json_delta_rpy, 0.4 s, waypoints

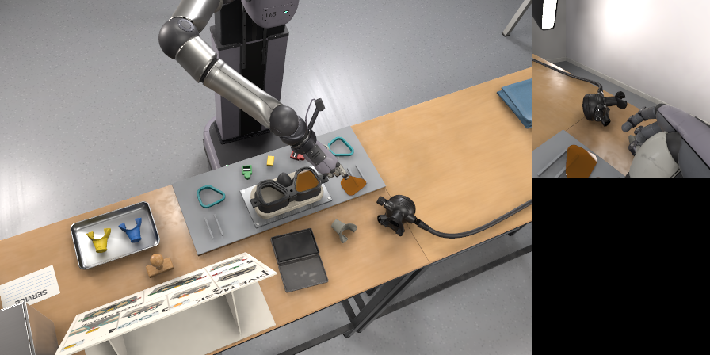R 595 -6 136, -10 57 -82, 98 20 2, 42, tips 13 2 99, 13 77 100, 5 36 62, -8 34 55. Base. Camera 1108 -427 1163, -45 20 -87, 33 94 5

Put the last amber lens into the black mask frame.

{"arm": {"position": {"x": 9.6, "y": 60.8, "z": -112.5}, "rotation": {"roll": -13.0, "pitch": -3.3, "yaw": 6.7}, "thumb": {"thumb_x": -0.1, "thumb_y": -0.1, "thumb_z": 0.0}, "index": {"index_x": 0.0, "index_y": -0.1, "index_z": 0.0}, "middle": {"middle_x": 0.0, "middle_y": 0.1, "middle_z": -0.3}, "ring": {"ring_x": 0.0, "ring_y": -0.1, "ring_z": -0.6}}, "base": {"forward": 0.1, "left": 0.0, "turn_left": 0.0}}
